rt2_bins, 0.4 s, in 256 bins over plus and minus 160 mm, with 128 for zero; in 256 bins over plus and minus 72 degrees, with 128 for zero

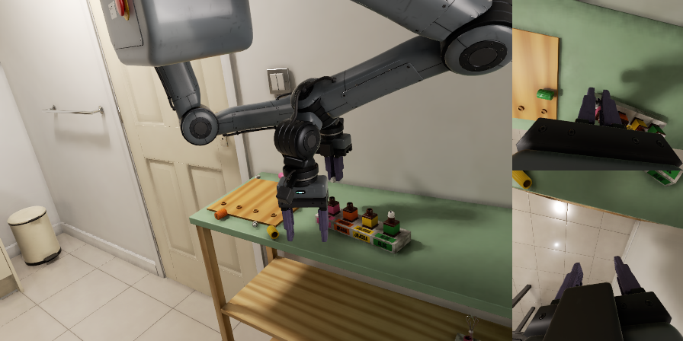R 150 -120 123, 0 0 -100, 71 -71 0, 60. L 418 99 107, 4 2 -100, 38 -92 0, 14. Base. Camera -231 -683 538, 42 83 -36, 86 -50 -14

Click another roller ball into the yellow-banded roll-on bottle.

0 128 128 128 128 128 128 92 122 112 128 129 125 100 255 128 128 128
